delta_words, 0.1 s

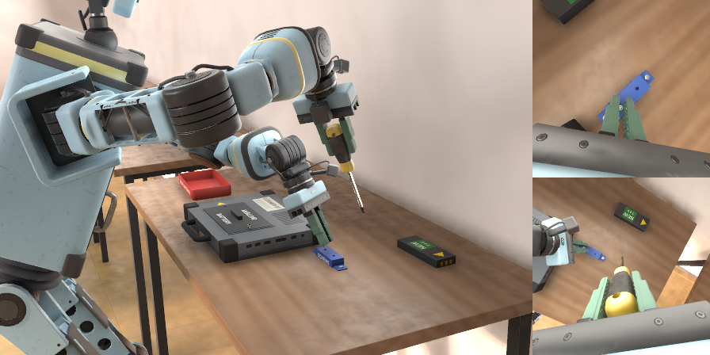R 132 301 1226, 31 93 19, 88 -20 -43, 33. L 106 539 1354, 38 89 -26, -55 -1 -84, 8. Base. Camera 584, -1 28 96, 100 5 0

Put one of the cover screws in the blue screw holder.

R right 0 close 33 L right 2 down 3 near 1 tipaway 0 close 8 B500500500
